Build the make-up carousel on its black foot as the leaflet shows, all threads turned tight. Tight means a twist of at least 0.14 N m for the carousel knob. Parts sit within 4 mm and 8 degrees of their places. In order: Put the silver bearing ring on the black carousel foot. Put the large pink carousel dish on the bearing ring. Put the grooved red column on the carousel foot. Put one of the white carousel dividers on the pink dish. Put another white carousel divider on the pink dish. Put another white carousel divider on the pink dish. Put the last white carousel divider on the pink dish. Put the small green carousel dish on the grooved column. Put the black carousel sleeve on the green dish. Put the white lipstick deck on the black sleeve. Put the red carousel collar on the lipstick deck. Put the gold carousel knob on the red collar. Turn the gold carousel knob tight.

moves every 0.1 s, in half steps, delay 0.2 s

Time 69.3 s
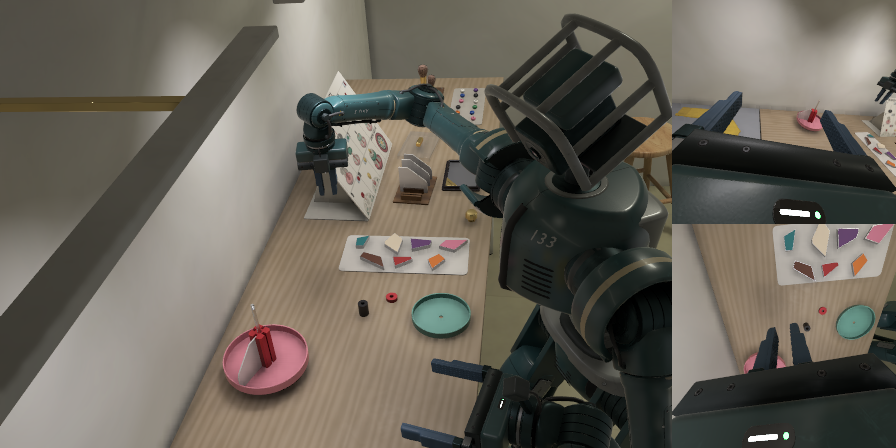C536 R471726598499600509600500505018e530695628 L503695413410506543543500590110e588758397

R554522592507462501500e593534519
R554526592507462501500e596526516
R553528591504462501500e601502510
R554528592506462503500e602488503
R554526592507462504500e600490496
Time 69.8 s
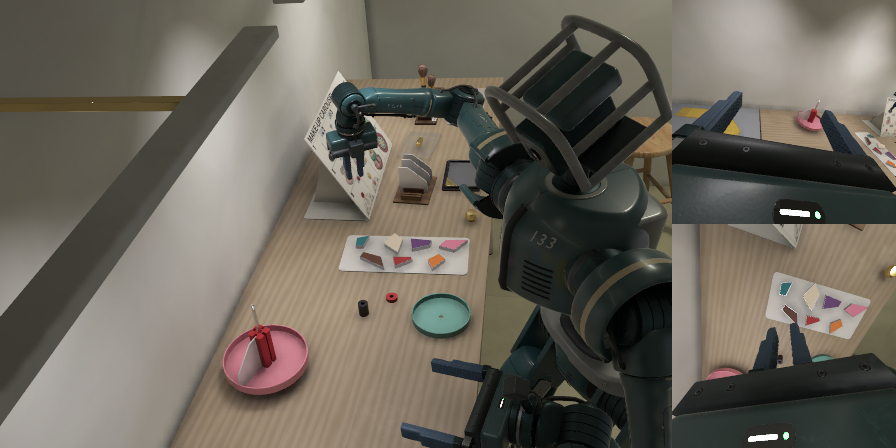C536 R485733620495599513594500535018e556701633 L503695413410506543543500590110e588758396

R553530591507462504500e593500489
R553532591506462503500e583508486
R551534589504462504500e576512482
R551536589504464504500e566514481
R551538589504462504500e554514482
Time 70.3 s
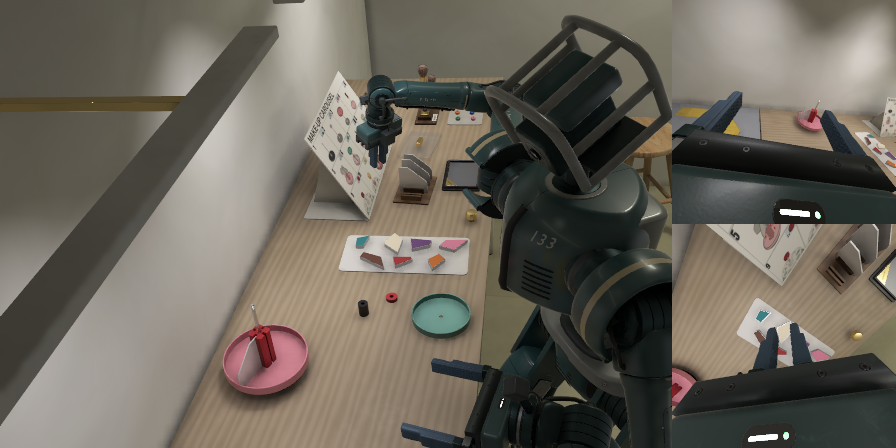C536 R500741646486598515574501567018e579701630 L503695413410506543543500590110e588758397

R550540588504462504500e546518482
R548540587506462505500e536518484
R548544587506462505500e529518486
R545550584503462506500e512522492
R539550576503464506500e504522496
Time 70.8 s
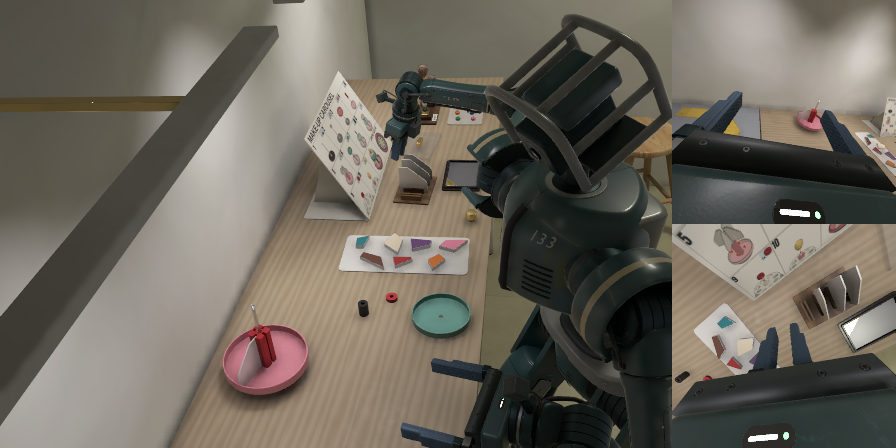C536 R512752667478597513551500586018e590705625 L503695413410506543543500590110e588758397

R529546561504470504500e496522499
R519538541503478503500
R508522521501488501500
hold
hold
